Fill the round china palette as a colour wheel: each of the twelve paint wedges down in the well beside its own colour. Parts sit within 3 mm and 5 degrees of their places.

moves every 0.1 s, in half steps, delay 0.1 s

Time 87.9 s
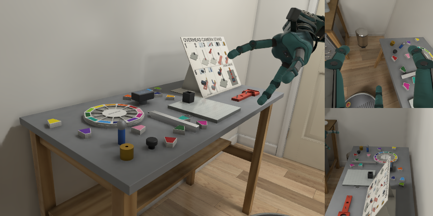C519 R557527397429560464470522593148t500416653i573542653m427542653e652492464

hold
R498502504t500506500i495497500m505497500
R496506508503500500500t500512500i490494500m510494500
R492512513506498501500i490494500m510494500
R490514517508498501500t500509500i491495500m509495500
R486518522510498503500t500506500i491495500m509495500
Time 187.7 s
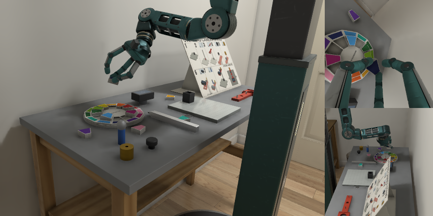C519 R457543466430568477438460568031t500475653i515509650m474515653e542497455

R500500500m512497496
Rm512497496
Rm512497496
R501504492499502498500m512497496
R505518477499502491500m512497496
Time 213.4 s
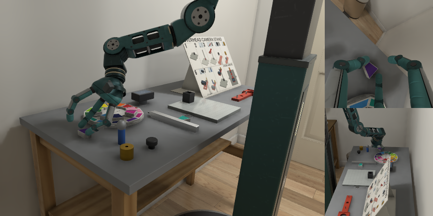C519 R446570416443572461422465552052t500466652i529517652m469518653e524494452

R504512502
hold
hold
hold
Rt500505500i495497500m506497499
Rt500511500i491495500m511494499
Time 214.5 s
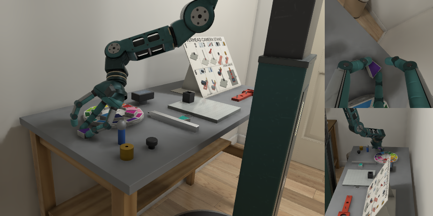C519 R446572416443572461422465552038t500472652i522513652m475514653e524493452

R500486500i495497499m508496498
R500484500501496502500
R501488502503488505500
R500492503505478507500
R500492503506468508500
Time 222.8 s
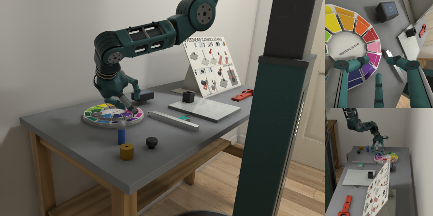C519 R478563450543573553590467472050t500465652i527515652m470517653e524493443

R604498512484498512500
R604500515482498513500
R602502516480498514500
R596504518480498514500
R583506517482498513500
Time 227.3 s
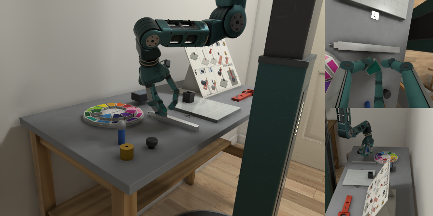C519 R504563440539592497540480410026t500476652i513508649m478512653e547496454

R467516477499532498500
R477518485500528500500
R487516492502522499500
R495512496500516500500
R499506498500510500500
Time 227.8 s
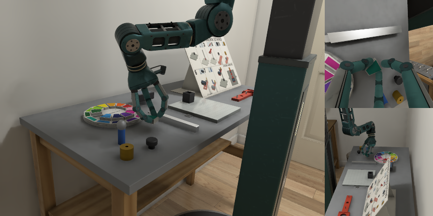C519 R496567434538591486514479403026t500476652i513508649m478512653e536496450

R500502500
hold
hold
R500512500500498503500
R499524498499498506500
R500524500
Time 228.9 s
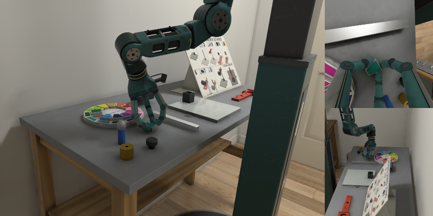C519 R496573434536592485511479403026t500476652i513508649m479512653e535495449

hold
Rt500503499m504498498
R500500500t500501500m501500500
R500498500t500499500i501501500m499500500
R500494500t500498500i502501500m499501500
R500486500t500498500i503502500m498501500
R501480502t500497499i503502500m498501499
R501480502499496508500t500492500i511507502m493504500
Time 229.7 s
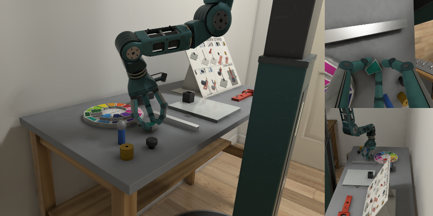C519 R496572434535592485511479403030t500473653i514508649m477514653e536496449

R500484500494492516500t500493500i512507502
R500488500490488524500i511507502m495503500
R498490501488484528500
R496492501488482531500i504502501
R493492500488482531500
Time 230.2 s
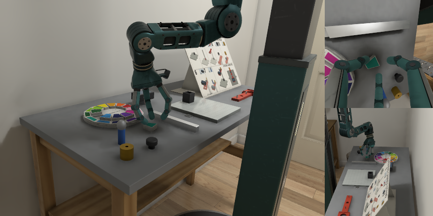C519 R495568434522596481523476405050t500466652i527516652m470517653e546496454

R492490499486484532500
R492488499486484532500
R494488499488484531500
R496488498488484531500
R498492497489484530500
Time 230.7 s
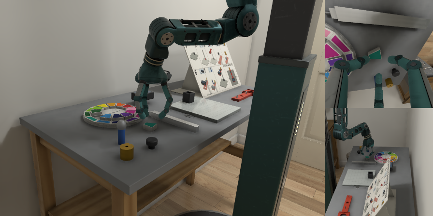C519 R492565433499596472544475414052t500466652i529517652m470517653e561495460

R497496500491486526500
R498502501494490519500
R500506500495492513500
R502506499496496508500
R500502500
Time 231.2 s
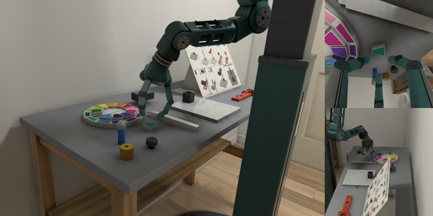C519 R492564433484592464558479421052t500466652i529517652m470517653e570492463

hold
hold
R500516500500498500500
R497532500
R497536500
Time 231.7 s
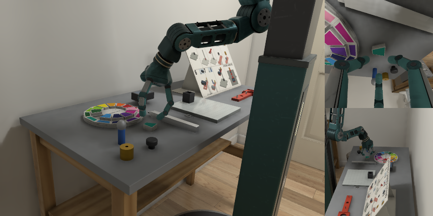C519 R492566433483591463559479422052t500466652i529517652m470517653e571492463

R497526500
R500518500
R500512500
hold
hold
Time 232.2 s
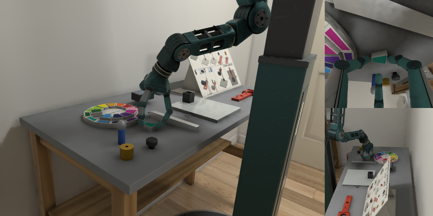C519 R491572432483591463559479422052t500466652i529517652m470517653e569492462

hold
R500500500t500506500i496498500m505497500
Rt500511500i491495500m510494500
Rt500512500i490494500m511494500
Rt500502500i499499500m502499500
Rt500502498i496498498m502499498
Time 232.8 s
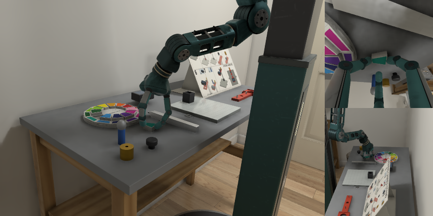C519 R491572433483591463559479422038t500473653i525514653m477513653e569492462

Rt500503497i493496496m502499497
R500496500t500507497i490495496m506496497
R500486500t500508498i492495497
R500482500500504500500
R498484501500512500500
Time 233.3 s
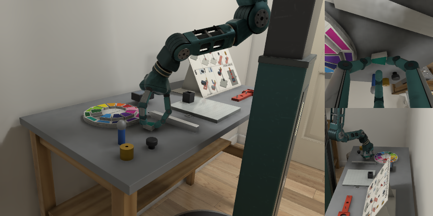C519 R491571432483591463559479422034t500473652i524514652m482510650e569492463

R492486503498522501500
R486484505497532500500
R479480508496536498500
R473478510496538498500
R468480510497538500500
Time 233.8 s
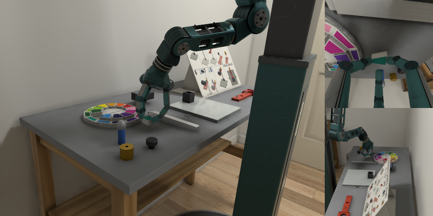C519 R488567434476591466541478412033t500473653i525514652m484509649e568493463

R465480510497536500500
R465482510497536500500
R465484513497538500500
R465486513499538498500
R465488513498536497500
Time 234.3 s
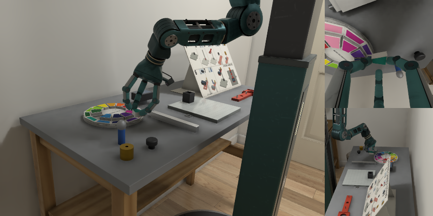C519 R479562437465590473510475404033t500473653i525514652m484509649e561494460

R464490511497536500500
R464492511497538500500
R464492511499538498500
R464494511499536498500
R465496513497536500500
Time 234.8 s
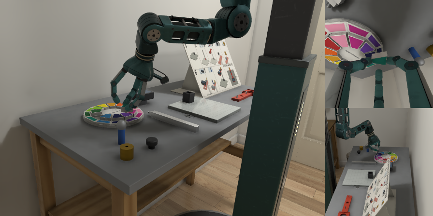C519 R470559440459590484477473407033t500473653i525514652m484509649e551496455

R465498513497536500500
R466500511497538500500
R466502511500538500500
R466504511497538500500
R465506513497536500500
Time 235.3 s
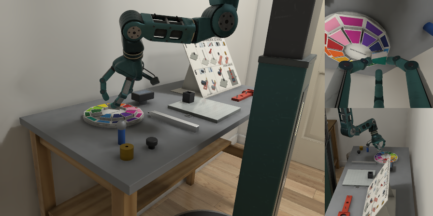C519 R461559443456590496448471420033t500473653i525514652m484509649e540496452

R466508511497536500500
R468508510497536500500
R469508512497538500500
R471510511497538500500
R477512509497534500500
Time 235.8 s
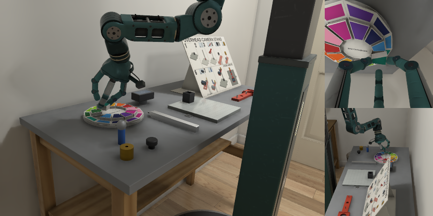C519 R452561447457590509425470442033t500473653i525514652m484509649e527494448

R483512507497530500500
R490508503497526500500
R496506501497520500500
R498504501497512500500
hold
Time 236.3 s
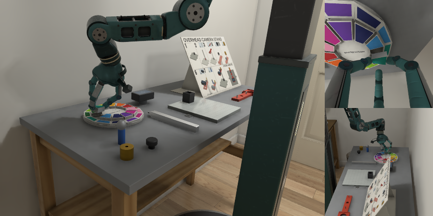C519 R448564449461590518412469464033t500473653i525514652m484509649e518491447

R500500500500502500500
hold
hold
R497512500499500498500
R496522501498502497500
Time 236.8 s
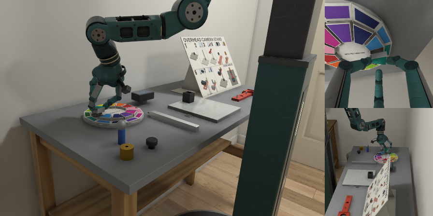C519 R449564449461590518411469467033t500473653i525514652m484509649e518491447

R498524501
R502518503
R503510505502500499500
R503504505503500498500
R500506500510500490500
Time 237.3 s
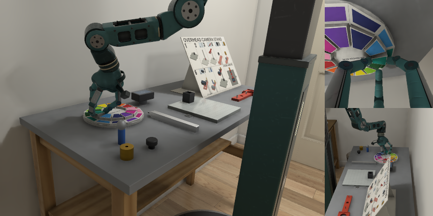C519 R448569449463591518410470468033t500473653i525514652m484509649e515490447

R497508495517500486500
R497506495514500488500
hold
R500502500
R500502500500500500500
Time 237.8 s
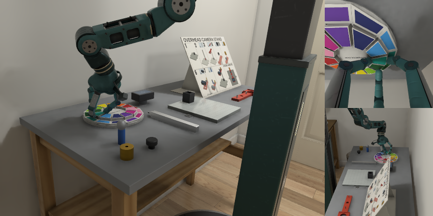C519 R448570449470592526408480465033t500473652i525514652m484509649e508487443

hold
hold
Rt500505498i493497498
R501500502t500502499i498499499
R501498502t500499500i501500500
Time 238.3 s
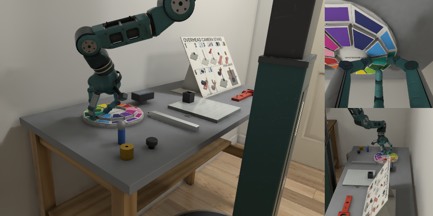C519 R448570449471592527408481465033t500473652i525514652m484509649e507486443

R501494502t500499500i501501500m499501500
R500486500t500498500i501501500m498501500
R500478500t500498500i502501500m497502500
R500468500t500494500i505503500m492505501
R498462501t500490500i509505500m486508502
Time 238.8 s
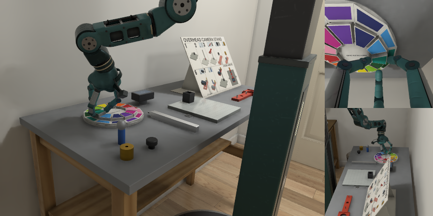C519 R449567449471592526408481465037t500471653i527516653m482510649e509487444

R500464500t500485500i513507500m481511503
R500470500t500487500i511506500m483510502
R500480500i507504500
R500492500
hold
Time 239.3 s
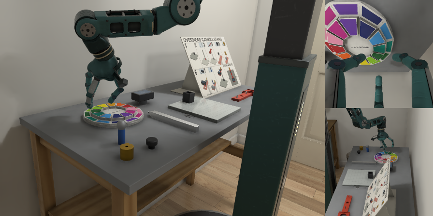C519 R448559449470592526408480465074t500454653i540523653m462522652e512489444

hold
Rm499501500
hold
hold
hold
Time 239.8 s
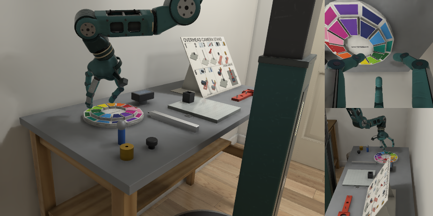C519 R448559449470592526408480465077t500453653i541524653m460523652e512489444

hold
hold
hold
hold
hold
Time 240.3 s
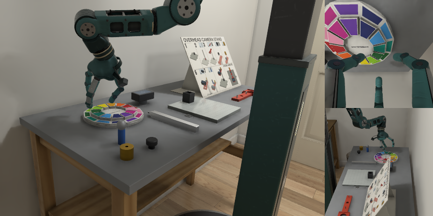C519 R448559449470592526408480465077t500453653i541524653m459523652e512489444

done
